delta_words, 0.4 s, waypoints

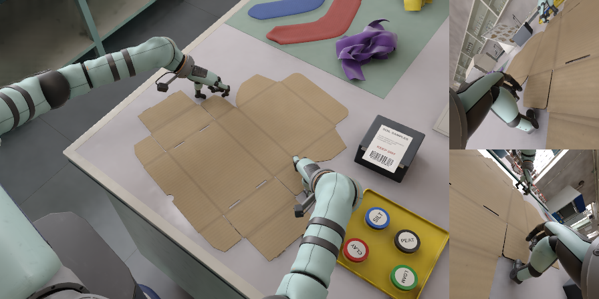R 130 920 543, -6 98 19, -28 -20 94, 29, tips 12 11 91, 13 67 92, 5 37 63. L -83 921 822, 20 98 -2, -97 20 12, 28, tips 12 -11 91, 13 -68 91, 5 -36 62. Base. Camera 924, -5 82 57, 100 6 0

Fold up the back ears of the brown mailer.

R left 6 away 8 tipaway 1 ccw 2 open 1t500500500i500500500m501500500 L left 2 near 14 cw 4 open 1t502500499i500501500m501500500 B500500500
